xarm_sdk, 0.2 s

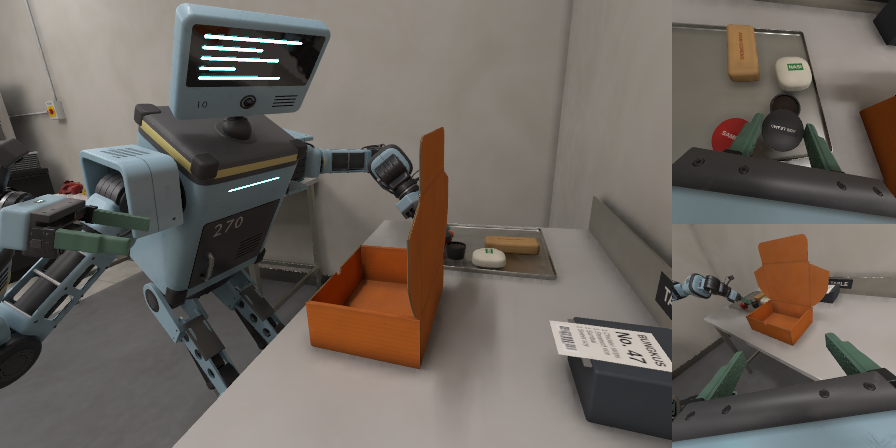R 330 -380 242, 61 72 -34, 77 -63 4, 110. L 557 260 66, 68 -9 -73, -13 -99 0, 57. Base. Camera 828 -599 376, -54 78 -30, 83 55 -8
right.set_servo_cartesian([330.1, -379.5, 242.4, 173.1, -70.3, 57.1])
right.set_gripper_position(850)
left.set_servo_cartesian([557.3, 260.3, 66.3, 180.0, -42.9, -7.3])
left.set_gripper_position(437)
base.move(0.0, 0.0, 0.0)

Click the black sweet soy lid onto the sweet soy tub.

right.set_servo_cartesian([330.0, -379.4, 242.0, 173.1, -70.3, 57.1])
left.set_servo_cartesian([567.1, 258.4, 65.3, 180.0, -42.9, -7.3])
left.set_gripper_position(413)
